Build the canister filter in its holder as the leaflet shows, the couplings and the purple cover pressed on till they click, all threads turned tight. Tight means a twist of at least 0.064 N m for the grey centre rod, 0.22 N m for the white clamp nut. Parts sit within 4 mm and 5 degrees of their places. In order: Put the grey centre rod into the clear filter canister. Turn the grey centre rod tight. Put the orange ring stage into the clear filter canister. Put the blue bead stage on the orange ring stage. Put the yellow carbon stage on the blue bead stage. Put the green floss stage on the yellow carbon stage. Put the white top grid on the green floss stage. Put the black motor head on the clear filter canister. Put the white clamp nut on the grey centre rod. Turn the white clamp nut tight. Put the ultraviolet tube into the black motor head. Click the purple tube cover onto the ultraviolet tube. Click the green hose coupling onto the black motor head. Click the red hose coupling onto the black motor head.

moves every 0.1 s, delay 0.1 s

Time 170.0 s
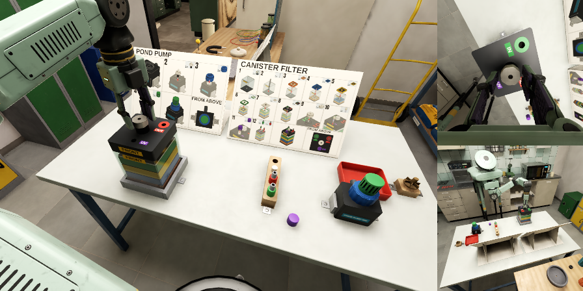C543 R448580358500600500555500583046e423539274 E500544

R501501500500446500500e500501501
R500500500500446500500e500500501
R501500501500446500500e500500501
R500500500500453500500e499501501
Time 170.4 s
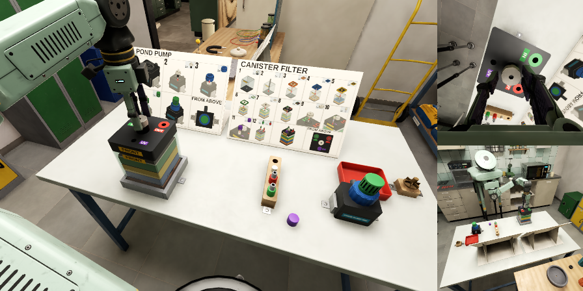C543 R448580358500600500481500598046e423539274 E500544

R500500500500463500500
R500500500500478500500
R500500500500491500500
R500500500
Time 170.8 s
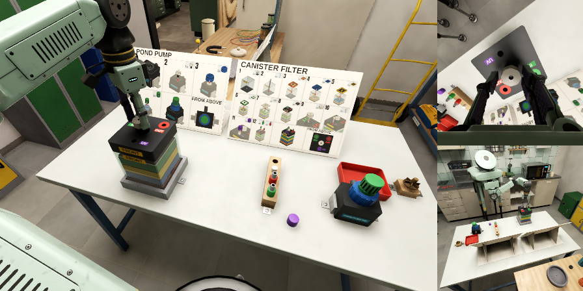C543 R448580358500600500434500575046e424538273 E500544

R500500500500500500460
R500500500500501500460
R500500500500500500460
R500500500500500500460
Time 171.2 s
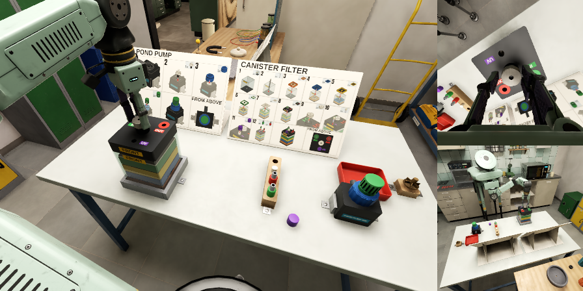C543 R448580358500600500433500574042e424538273 E500544

R501500500500500500464
hold
hold
hold
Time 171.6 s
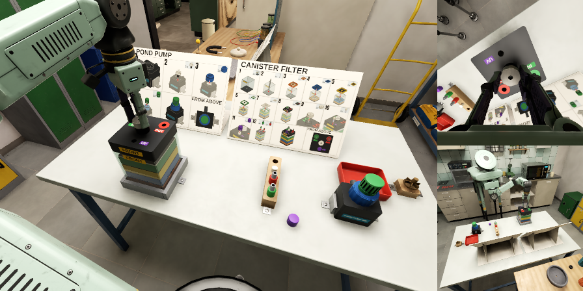C543 R448580358500600500433500574035e424538273 E500544

hold
hold
R500500499500512500500
R500500499500525500500
